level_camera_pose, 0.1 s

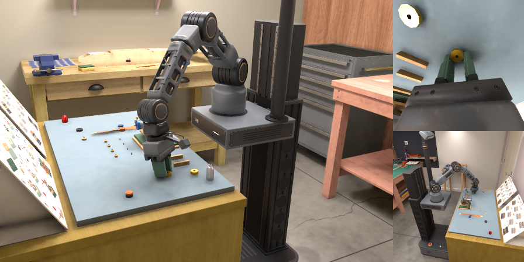R -91 516 1051, 16 98 -7, -41 0 -91, 23. Base. Camera 550, 1 34 94, 100 -2 0
R477629513516598493459500409023 B500500500

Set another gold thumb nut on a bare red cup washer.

R477629513516598493459500409000
